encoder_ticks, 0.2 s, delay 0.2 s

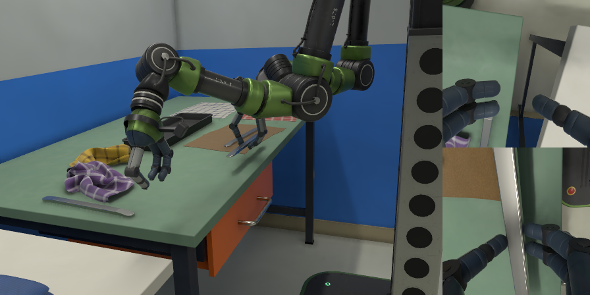R joints -60 -3 107 -43 -79 -118, 367 92 852, 17 0 -99, -99 5 -17, 17, tips 0 -18 144, 12 17 146, -12 17 146. L joints 42 10 103 -29 -85 -135, 401 582 900, 0 0 -100, -4 100 0, 31, tips 0 24 129, 12 -24 131, -12 -24 131. Torso joints 648. Base. Camera -39 1265 1204, 37 -89 -28, -93 -37 -5
1361,2019,3262,1554,1144,703,17,0,-18,144,12,17,146,-12,17,146,2526,2162,3217,1713,1079,514,31,0,24,129,12,-24,131,-12,-24,131,648,0,0,2048

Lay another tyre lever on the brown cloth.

1465,1945,3340,1597,1188,635,2,0,1,136,12,-1,139,-12,2,139,2527,2162,3217,1713,1080,514,32,0,25,129,12,-24,131,-12,-24,131,648,0,0,2048
